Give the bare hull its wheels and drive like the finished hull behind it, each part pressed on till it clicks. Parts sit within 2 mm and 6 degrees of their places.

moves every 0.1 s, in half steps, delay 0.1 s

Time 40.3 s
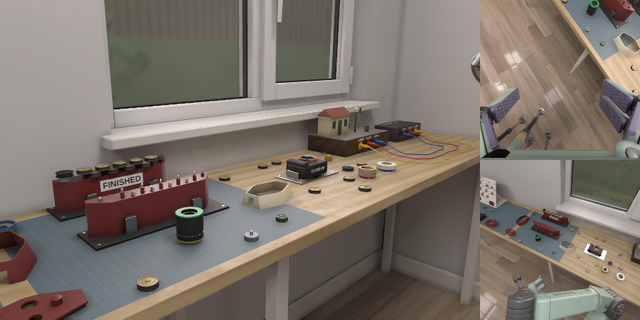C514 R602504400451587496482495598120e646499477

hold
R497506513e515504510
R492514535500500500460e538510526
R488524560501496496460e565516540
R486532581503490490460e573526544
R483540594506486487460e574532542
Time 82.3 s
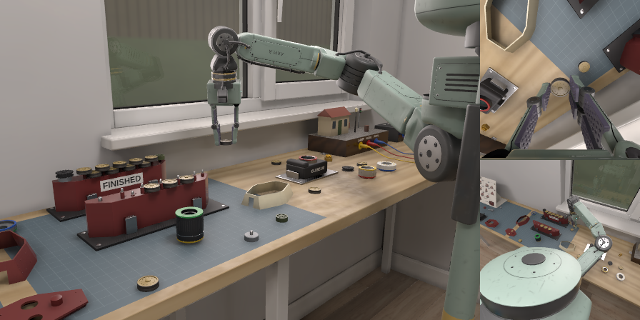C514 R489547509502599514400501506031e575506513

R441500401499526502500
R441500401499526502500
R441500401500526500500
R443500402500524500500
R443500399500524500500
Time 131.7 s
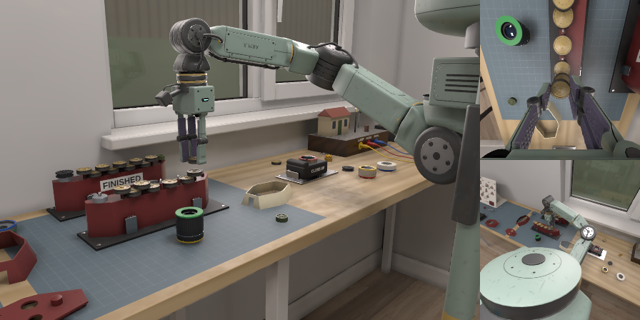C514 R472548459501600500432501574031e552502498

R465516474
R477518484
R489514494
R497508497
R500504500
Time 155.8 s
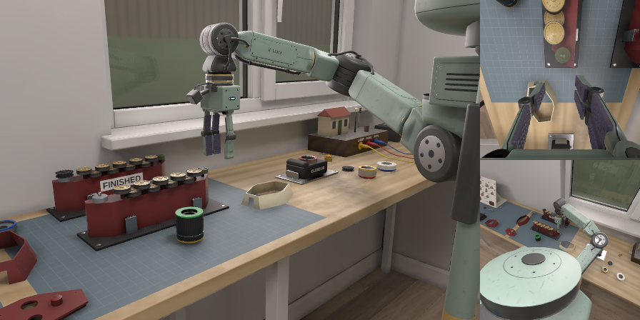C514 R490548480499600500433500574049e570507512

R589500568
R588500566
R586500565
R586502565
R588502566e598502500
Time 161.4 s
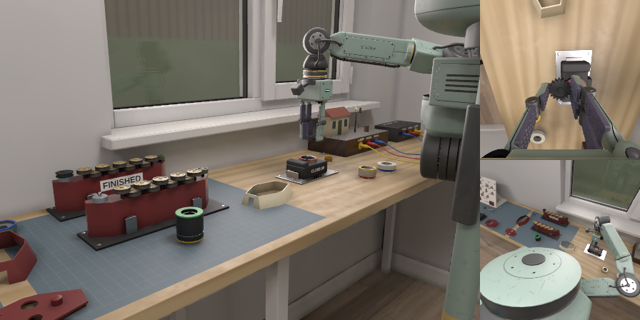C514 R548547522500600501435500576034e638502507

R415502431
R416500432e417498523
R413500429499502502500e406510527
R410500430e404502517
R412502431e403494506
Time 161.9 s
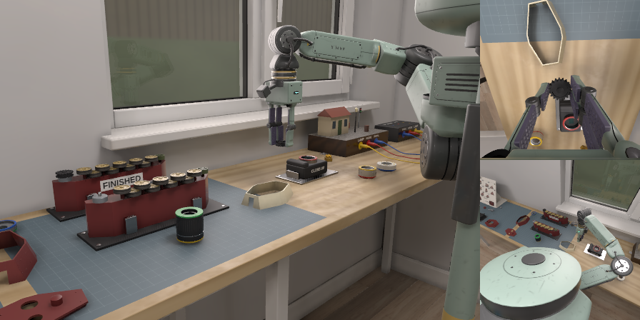C514 R525547503500600500435500576034e616502515

R413498429e394510507
R416500432500502500500e396512501
R413502429e395500490
R413500432
R413498432
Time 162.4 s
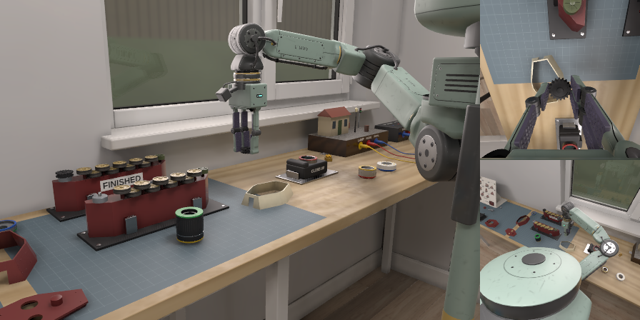C514 R502547485501600500436501577034e588503515

R413500432
R415500431500502503500
R413500429
R412500431
R413500432
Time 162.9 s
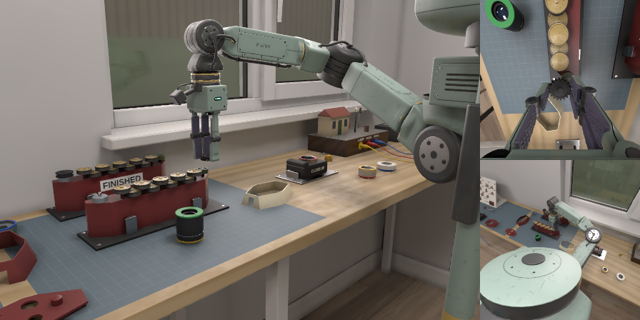C514 R480547467501600500437501577034e563501505

R413500432
R413502432
R413502432500502503500
R413500432
R415500433
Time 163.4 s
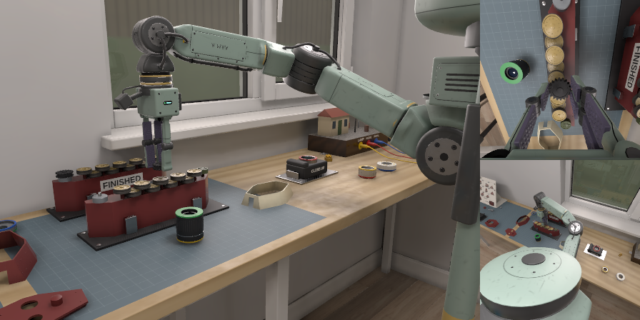C514 R457547448501600500437500578034e539503487

R418500436
R423502443500502503500
R432506450
R445512460
R460516473
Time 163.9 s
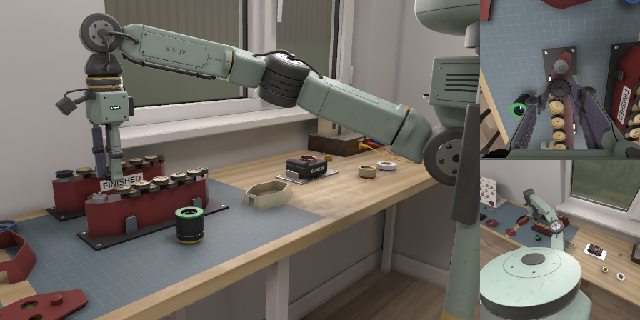C514 R437548432500600500438500579034e522508461

R477518487500500500500
R490514497
R496510499
hold
hold
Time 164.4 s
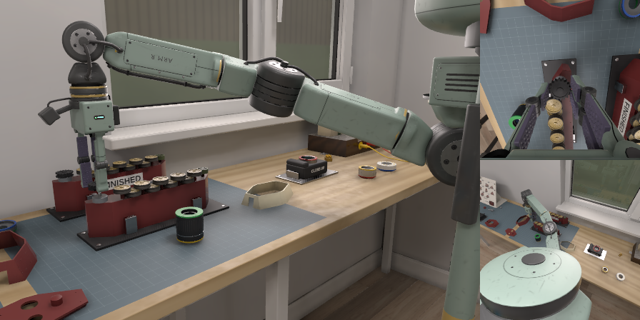C514 R433551429500600500438500579034e518511451

hold
R500506503
R502510504
R500512503
R499508502
R500508500
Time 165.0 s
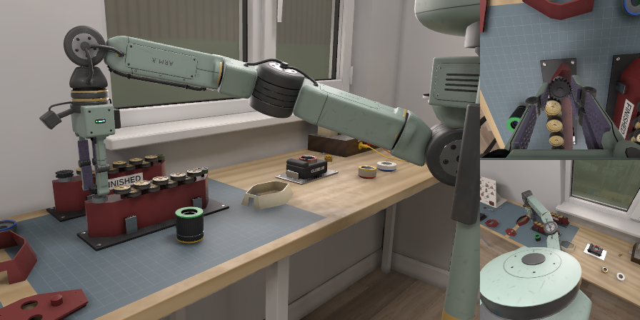C514 R433553430500600500438500579034e518512452

R500508500
R500514500
R500522500
R500526500
R500534500
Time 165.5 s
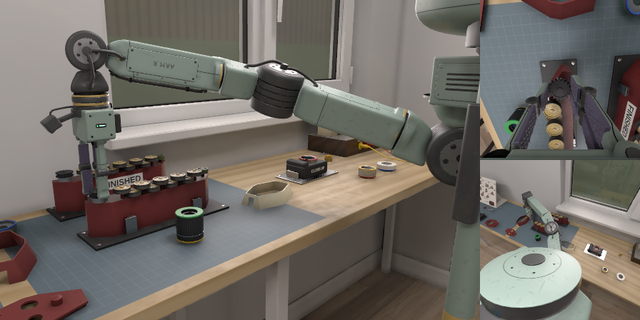C514 R433555430499600500438500579034e518513454

R499536502
R499536502
hold
hold
R499520502
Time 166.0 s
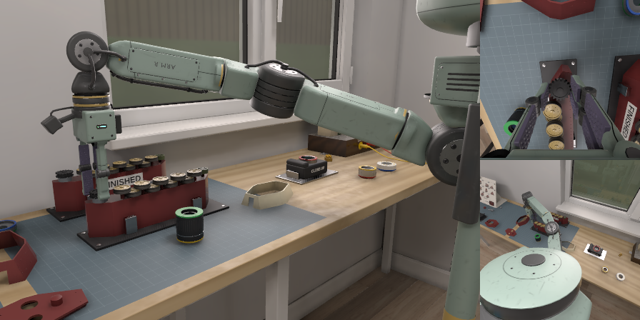C514 R433555430499600500438500579034e518513454

R499508502
R499502502
R499498502
R499496502
hold
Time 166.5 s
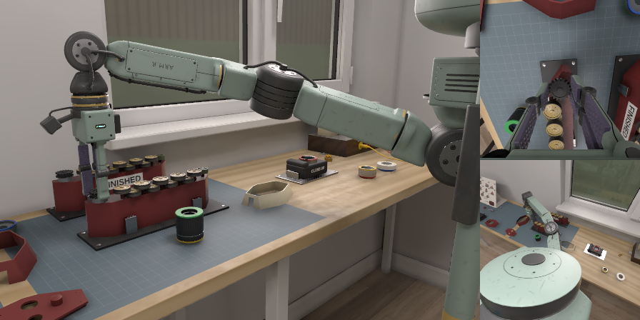C514 R433555430500600500438500579034e518513453

hold
R499496502500502500515
hold
hold
hold
R501500498
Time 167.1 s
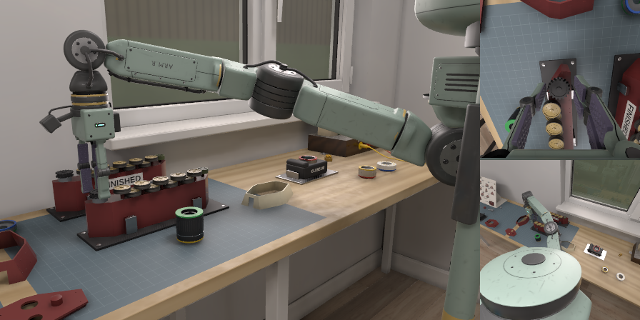C514 R433555430500600500439500579049e518513453

hold
R503488500
R503466500
R507438501502498501540
R513416500502494501540
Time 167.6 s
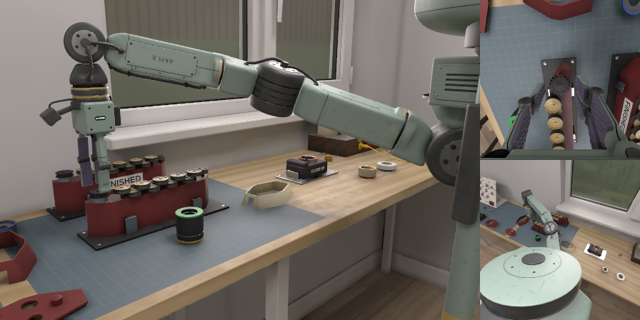C514 R433550430500600500439500579049e518511452

R520412501500494500540
R526418500500494500540
R524436502500492500540
R520452501500492500500
R513472500
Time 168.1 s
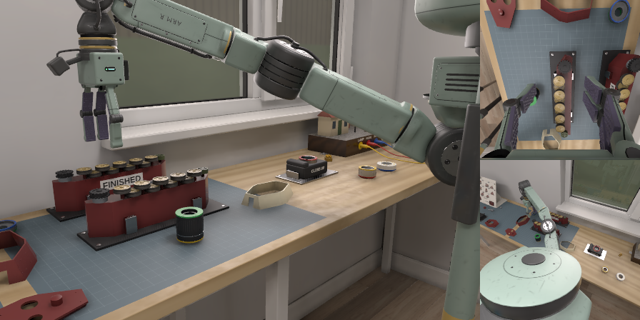C514 R439530430499600500434500575081e521502448

R506488499501498498500
hold
R500502500
hold
hold
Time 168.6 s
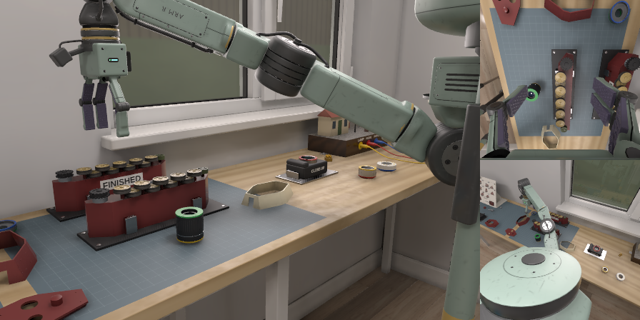C514 R440527430500600500433500574100e522500447

hold
hold
hold
hold
hold
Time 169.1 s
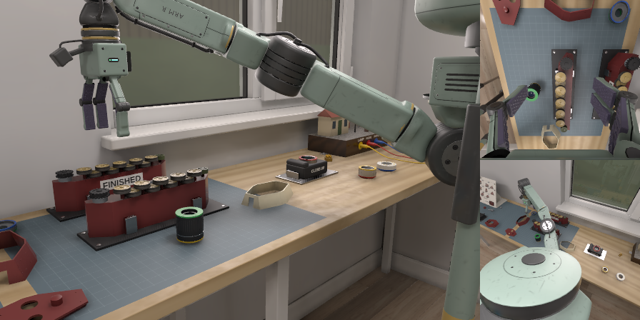C514 R440527430500600500433500574100e522500447

hold
hold
hold
hold
hold
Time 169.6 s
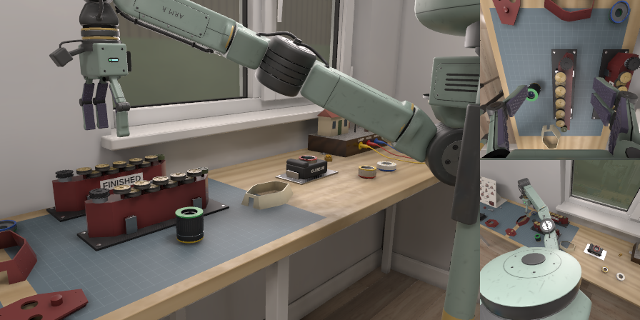C514 R440527430500600500433500574100e522500447

done
